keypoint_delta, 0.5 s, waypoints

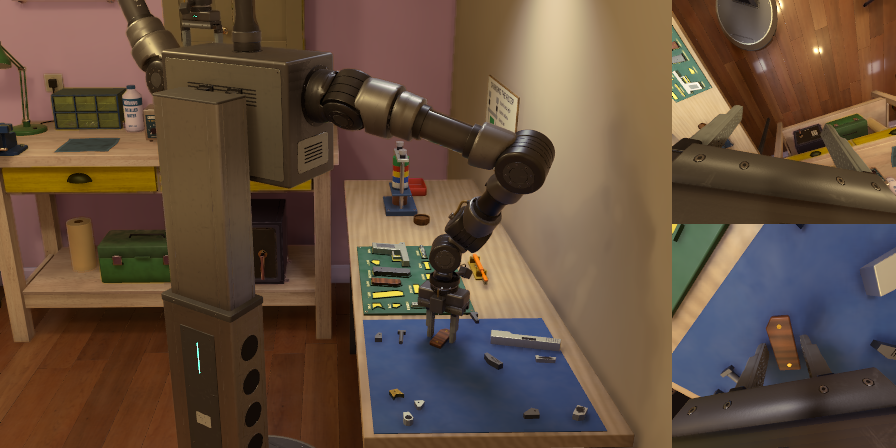R 246 853 1484, 0 100 0, 86 0 -51, 45. L -387 285 2122, 0 100 0, -84 0 55, 110. Base. Camera 863, 0 36 93, 100 0 0

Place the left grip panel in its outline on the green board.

R500499499519500489481500512 L499500500 B500500500
